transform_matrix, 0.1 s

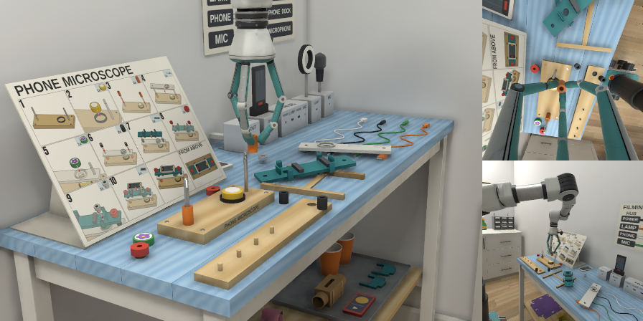R 520 -108 134, 0 1 -100, -94 34 0, 14, tips 0 -16 199, 10 6 199, -11 6 199. Base. Camera -41 847 412, 50 -82 -28, -85 -52 -3
matrix: -0.342 -0.940 0.002 0.520 -0.940 0.342 0.009 -0.108 -0.009 0.001 -1.000 0.134; gripper: 0.014; thumb: 0.000 -0.016 0.199; index: 0.010 0.006 0.199; middle: -0.011 0.006 0.199
base: 0.000 0.000 0.000

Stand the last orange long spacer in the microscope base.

matrix: -0.342 -0.940 0.006 0.542 -0.940 0.342 0.007 -0.118 -0.009 -0.003 -1.000 0.143; gripper: 0.000; thumb: 0.000 -0.010 0.197; index: 0.002 0.001 0.197; middle: -0.002 0.000 0.196
